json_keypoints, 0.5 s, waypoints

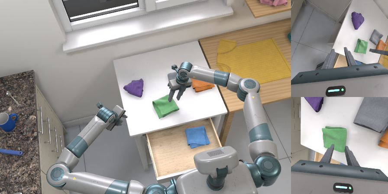R 693 -3 866, -5 27 -96, 15 -95 -27, 46. L 583 321 961, 34 -24 -91, 50 -77 40, 40. Base. Camera -280 254 2536, 52 -5 -85, -22 -97 -8
{"right": {"points": [698.1, -35.7, 981.2, 687.7, 27.7, 874.6, 697.5, -34.6, 856.8]}, "left": {"points": [541.8, 350.2, 1069.8, 597.6, 297.9, 972.7, 567.6, 343.7, 949.1]}, "base": [0.0, 0.0, 0.000]}

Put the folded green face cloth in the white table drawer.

{"right": {"points": [710.0, -29.0, 916.7, 695.2, 35.3, 810.8, 709.8, -29.0, 791.9]}, "left": {"points": [542.1, 350.2, 1069.6, 598.0, 298.0, 972.4, 567.9, 343.7, 948.8]}, "base": [0.1, 0.0, 0.000]}
